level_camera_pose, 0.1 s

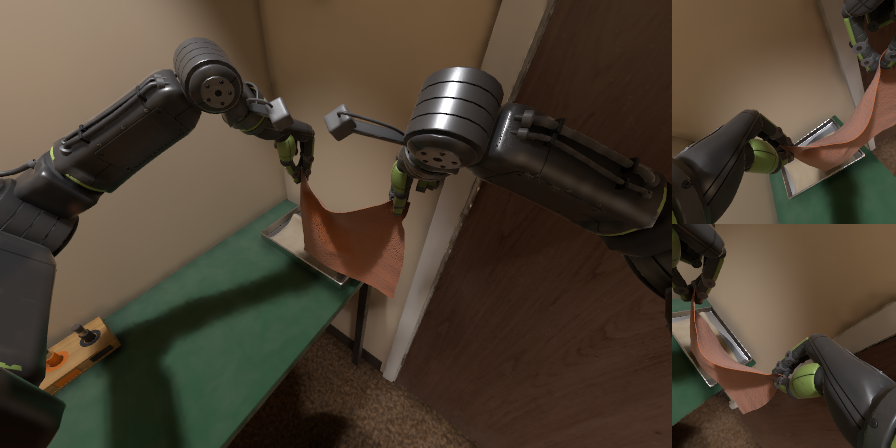R 104 274 352, -3 99 10, 25 -9 96, 0, tips 15 38 126, 25 50 125, 8 50 127, -10 43 56, -22 42 51. L -70 276 443, 3 100 6, -64 6 -76, 0, tips 16 -41 125, 24 -51 126, 6 -45 124, -10 -43 56, -22 -42 50. Base. Head 10 42. Camera 566, 0 67 74, 100 0 0
R526568338497599510525491596000t500500500i500500500m500500500r500500500l500500500 L483569361503600506436506424000t500500500i500500500m500500500r500500500l500500500 B500500500 E500500

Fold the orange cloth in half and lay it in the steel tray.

Rt501517494i498494498m498490495l501499500 Lt500487495i498507497m499503498 E501500
